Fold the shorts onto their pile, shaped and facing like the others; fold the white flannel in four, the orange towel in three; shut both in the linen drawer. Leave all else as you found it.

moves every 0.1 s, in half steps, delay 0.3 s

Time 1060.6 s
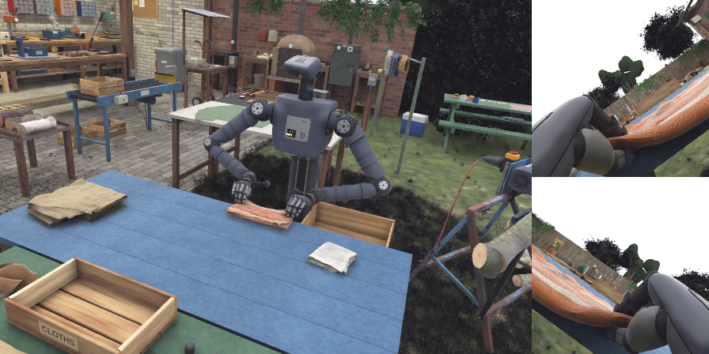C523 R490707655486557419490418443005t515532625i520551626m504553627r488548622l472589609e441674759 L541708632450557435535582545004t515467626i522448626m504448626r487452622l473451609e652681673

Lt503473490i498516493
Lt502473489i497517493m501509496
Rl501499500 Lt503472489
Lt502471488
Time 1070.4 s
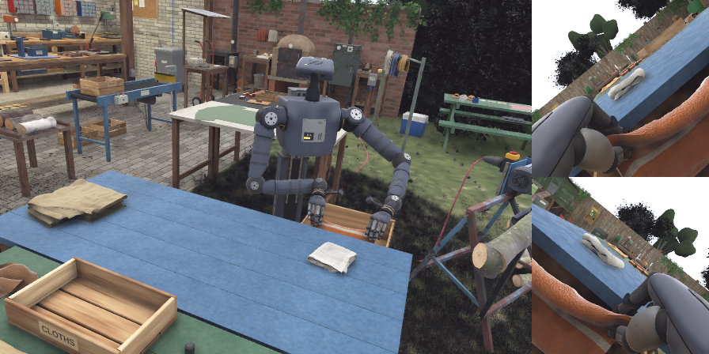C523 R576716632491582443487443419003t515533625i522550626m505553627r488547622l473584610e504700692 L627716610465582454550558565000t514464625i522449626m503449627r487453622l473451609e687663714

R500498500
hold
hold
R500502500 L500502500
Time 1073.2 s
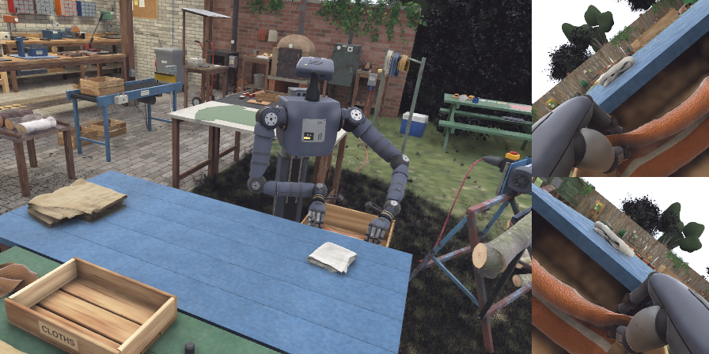C523 R578726636492585448486447416003t515533625i522550626m505552627r488547622l473584610e506702696 L630726614468585458551553568000t514464625i522449626m503449626r487453622l473451609e685666716

R503506507503500500500 L503508507
R503508507504500501500 L503508507502500497500
R504508508 L503508507
R503508507504500498500 L504508508504500498500
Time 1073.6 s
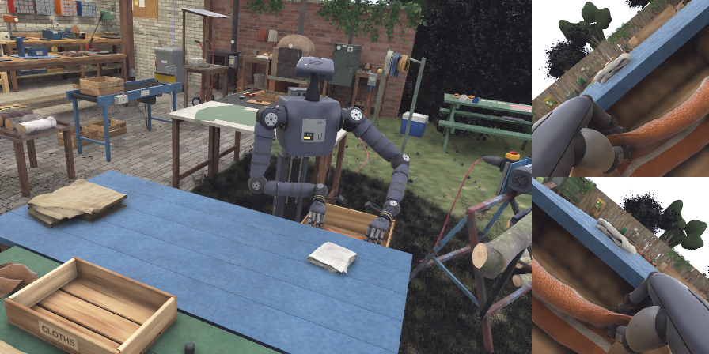C523 R579728638492586449486448416003t515533625i522550626m505552627r488547622l473584610e506702697 L630728616469586460552551569000t514464625i522449626m503449626r487453622l473451609e686665716

R501508508504500498500 L504508508
R501506508e501500498 L503506507501500498500
R504508508503500500500e502500497 L503508507502500497500
R503508507504500501500 L503506507
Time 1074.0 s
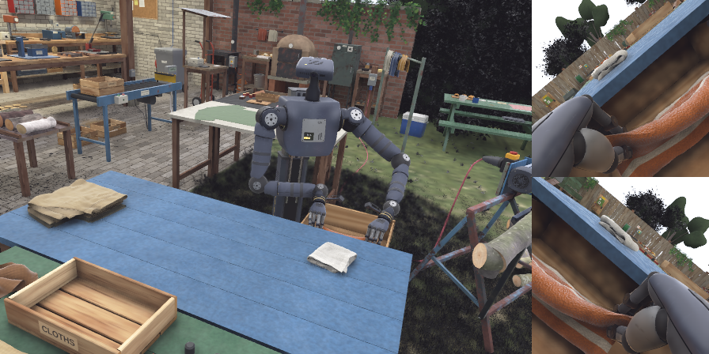C523 R580730639492587451485450414003t515533625i522550626m505552627r488547622l473584610e507702698 L631730617470587461553549569000t514464625i522449626m503449626r487453622l473451609e687665717

R504508508504500501500 L503506507504500498500
R504506508503500500500 L503508509
R504506508504500498500 L504506508
R503508507 L503508509504502498500
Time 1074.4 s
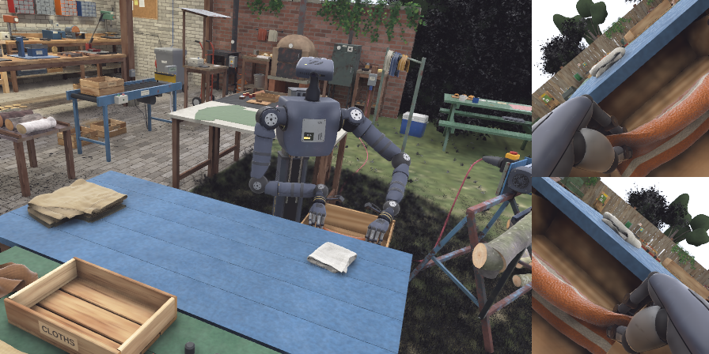C523 R580731641492588453485453413003t515533625i522550626m505552627r488547622l473584610e507702698 L632732619472588463553547570000t514464625i522449626m503449626r487453622l473451609e687664717

R503508507503500500500 L503506507
R501508508504500501500 L503506507502500497500
R503506509 L504508508
R504506508504500498500 L504508508504500498500
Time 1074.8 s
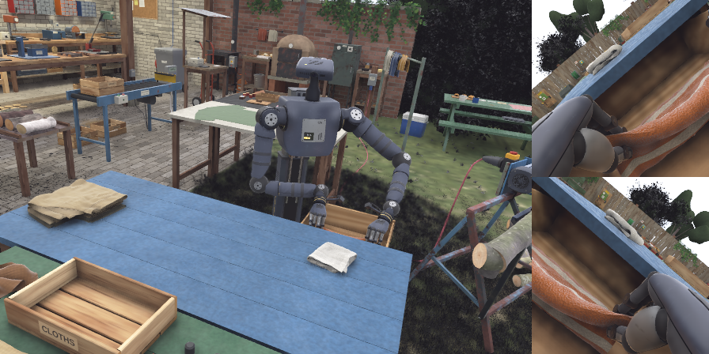C523 R581733643493589455485455412003t515533625i522550626m505552627r488547622l473584610e508702699 L632733621472589465554545571000t514464625i522449626m503449626r487453622l473451609e688663717

R503508507504500498500 L504508508504500498500
R503508507 L503506507502500497500
R503508507504500501500 L503508507502500497500
R503506507506500499500 L503508507504500498500
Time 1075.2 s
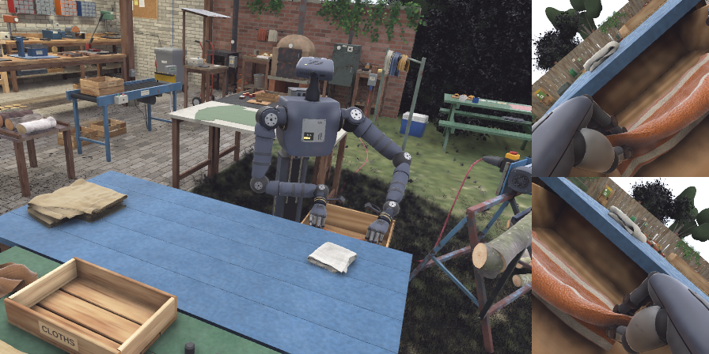C523 R582735645493590458485457411003t515533625i522550626m505552627r488547622l473584610e509703700 L633735623474591467555543572000t514464625i522449626m503449626r487453622l473451609e688662717

R503506507 L503508507504500498500
R504508508503500500500 L503506507504500498500
R504508508504500501500 L501508508504500498500
R503506507506500499500 L503508507502500497500
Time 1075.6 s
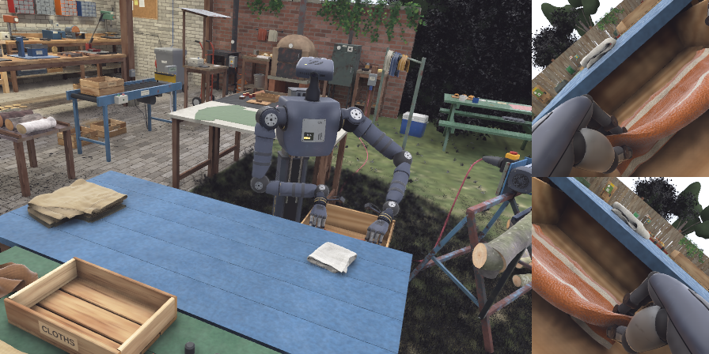C523 R583736646493591460485459410003t515533625i522550626m505552627r488547622l473584610e509703701 L634736624475591468555541573000t514464625i522449626m503449626r487453622l473451609e689662717

R501506508506500499500 L504508508502500497500
R501508508 L504506508504500498500
R503508507503500500500 L503506507504500498500
R503508507504500498500 L503508507502500497500
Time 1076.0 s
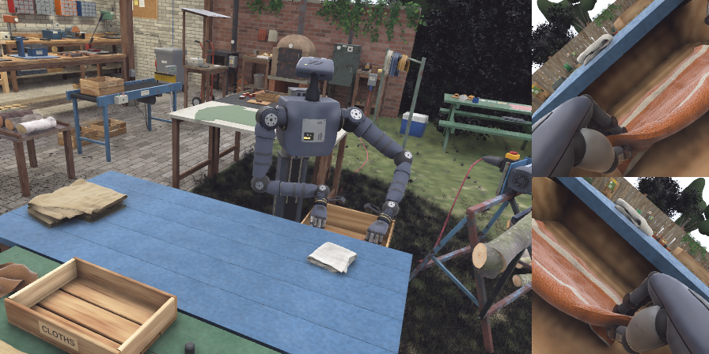C523 R583738648494593463484462409003t516532625i522550625m505552627r488547622l473584610e510703702 L634738626477593470556538574000t514464625i522449626m503449626r487453622l473451609e689661717

R503508507506500499500 L504508508502500497500
R504506508 L504508508504500498500
R504506508504500501500 L504506508504500498500
R503508507 L503506507504500498500
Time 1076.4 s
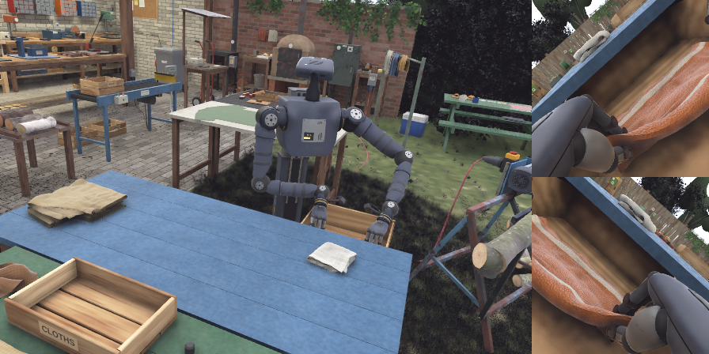C523 R584740649494593465484464408003t515532625i522550625m505552626r488547622l473584610e510703703 L635740627478593472557536574000t514464625i522449626m503449626r487453622l473451609e690660716

R502506504503500500500 L501504506502500497500
R500502503
hold
hold
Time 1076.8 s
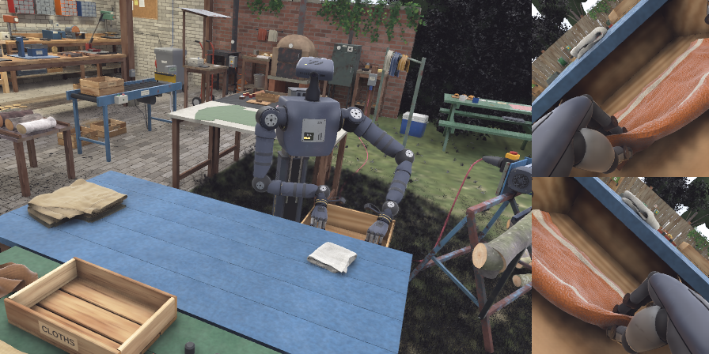C523 R585741651494594467484467407003t516532625i522550625m505552626r488547622l473584610e511703704 L636741629480595474557533575000t514464625i522449626m503449626r487453622l473451609e690658716

hold
R500500497 L500502497
R498502496498500499500 L499504494499500502500
R496504492497500500500 L497506493498500503500
R496504492497500500500 L496506492496502502500
R494504491497500500500 L495506489496500502500
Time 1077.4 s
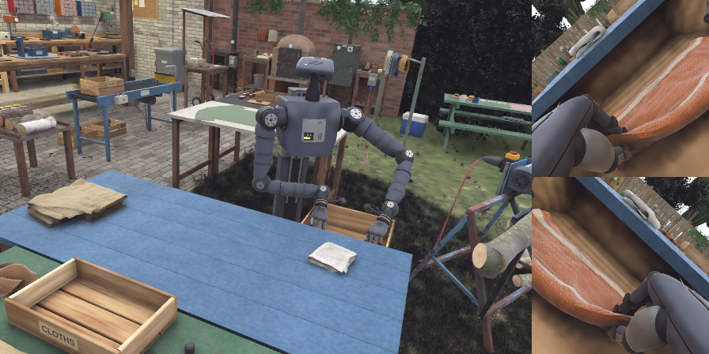C523 R585742651495594468484467407003t516532625i522550625m505552626r488547622l473584610e511703704 L636742629480595474557532575000t514464625i522449626m503449626r487453622l473451609e690658716

R494504491496500502500 L495506489498500503500
R495502489494500501500 L497504491498500503500
R495502489 L497504491496500502500
R495502489497500500500 L495504489
